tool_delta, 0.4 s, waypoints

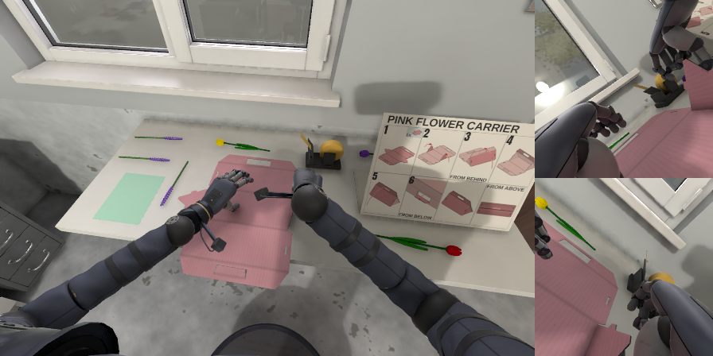R 90 542 394, 3 98 22, 15 -22 96, 30, tips 16 16 107, 16 78 108, 6 44 74, -10 40 66, -21 39 59. L -75 559 411, 42 71 57, -42 70 -57, 76, tips 15 -1 121, 21 -92 126, 4 -92 125, -12 -93 122, -28 -94 107. Base. Head 8 50. Camera 1364, 0 77 64, 100 0 0

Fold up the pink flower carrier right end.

R553498513500500500499t500500499i500500500m500500500r500500500l500500499 L500503505501500500510t502511499m500499500r500500500l500500500 B500500500
